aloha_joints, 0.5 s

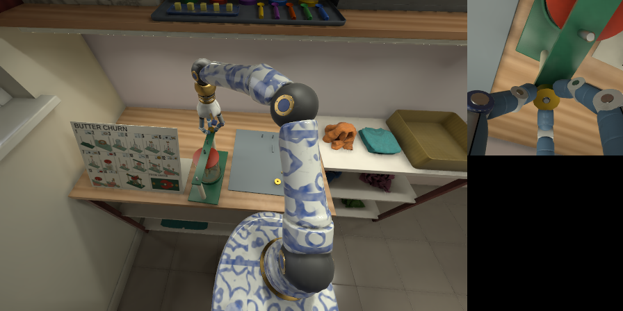R joints -5 47 47 71 -34 75 -31, 538 289 192, 0 1 -100, 14 99 1, 21, tips 0 -18 145, 19 7 146, -15 9 145. Torso joints 524. Base. Camera 13 156 738, 58 4 -81, 7 -100 0
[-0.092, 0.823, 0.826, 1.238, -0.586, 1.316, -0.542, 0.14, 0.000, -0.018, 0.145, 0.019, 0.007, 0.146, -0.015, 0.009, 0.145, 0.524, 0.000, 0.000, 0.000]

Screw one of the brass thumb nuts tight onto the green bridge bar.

[-0.084, 0.827, 0.849, 1.239, -0.601, 1.326, -0.659, 0.18, 0.000, -0.021, 0.145, 0.021, 0.008, 0.146, -0.017, 0.010, 0.145, 0.524, 0.000, 0.000, 0.000]
